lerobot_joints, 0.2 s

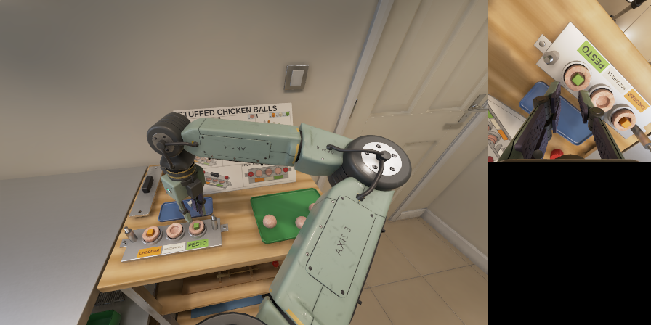R joints 56 110 -72 126 -63 92 31, 571 76 67, 0 0 -100, -67 74 0, 26. Torso joints 592. Base. Camera 242 -14 476, 79 -13 -60, -17 -99 0
{"j1.pos": 56.3, "j2.pos": 109.6, "j3.pos": -71.5, "j4.pos": 126.2, "j5.pos": -63.4, "j6.pos": 92.3, "j7.pos": 31.3, "grip.pos": 21, "t1.pos": 591.9, "forward.pos": 0.0, "left.pos": 0.0, "turn_left.pos": 0.0}

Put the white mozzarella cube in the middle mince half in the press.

{"j1.pos": 53.9, "j2.pos": 109.8, "j3.pos": -73.1, "j4.pos": 122.6, "j5.pos": -64.3, "j6.pos": 92.7, "j7.pos": 47.9, "grip.pos": 21, "t1.pos": 591.3, "forward.pos": -0.1, "left.pos": 0.0, "turn_left.pos": 0.0}
